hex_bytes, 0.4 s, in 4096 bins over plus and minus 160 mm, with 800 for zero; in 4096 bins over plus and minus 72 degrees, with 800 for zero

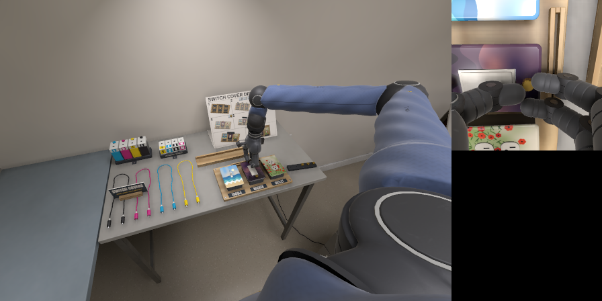R 127 717 671, 0 100 0, -21 0 98, 0, tips 0 -13 159, 15 14 161, -15 4 157. Base. Head -32 43. Camera 1638, 0 69 73, 100 0 0

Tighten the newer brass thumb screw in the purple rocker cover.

8047E280180480C99FFFF800800800800800800800800800800800800800800
